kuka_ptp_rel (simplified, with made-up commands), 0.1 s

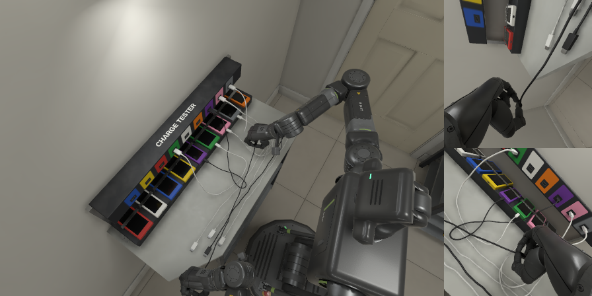R joints 75 81 -76 141 51 -72 65, 372 -276 88, 0 0 -100, 100 0 0, 0, tips 18 38 106, 19 53 108, 6 44 68, -10 41 61, -22 40 55. L joints 62 60 -72 141 18 -109 38, 398 311 91, 14 69 -71, -98 20 0, 4, tips 18 -33 106, 18 -60 108, 6 -45 63, -10 -43 56, -22 -42 50. Torso joints 278. Base. Camera 295 261 1049, 18 -44 -88, -93 -37 -1

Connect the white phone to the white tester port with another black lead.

R: PTP_REL {A1 -0.08, A2 0.37, A3 -0.03, A4 0.00, A5 0.04, A6 0.39, A7 -0.17}
L: PTP_REL {A1 0.09, A2 -0.31, A3 -0.05, A4 0.09, A5 -0.05, A6 -0.44, A7 0.00}
L: GRIP(0.0)
SET_base({forward 2.5, left 3.7, turn_left 0.41})
